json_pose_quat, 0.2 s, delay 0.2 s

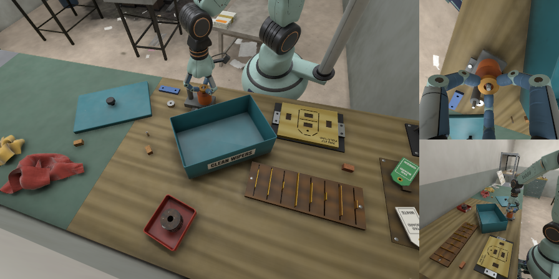R 306 -135 83, 0 0 -100, 96 29 0, 31, tips 0 -25 132, 20 11 132, -19 11 132. Base. Camera 747 232 619, -42 -35 -84, -56 83 -6
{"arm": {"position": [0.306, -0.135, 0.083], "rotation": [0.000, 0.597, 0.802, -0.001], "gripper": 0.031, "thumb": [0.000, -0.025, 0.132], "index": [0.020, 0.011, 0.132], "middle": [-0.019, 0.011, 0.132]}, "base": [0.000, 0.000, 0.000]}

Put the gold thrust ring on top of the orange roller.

{"arm": {"position": [0.306, -0.136, 0.068], "rotation": [0.001, 0.597, 0.802, -0.001], "gripper": 0.016, "thumb": [0.000, -0.020, 0.129], "index": [0.014, 0.007, 0.128], "middle": [-0.013, 0.006, 0.129]}}
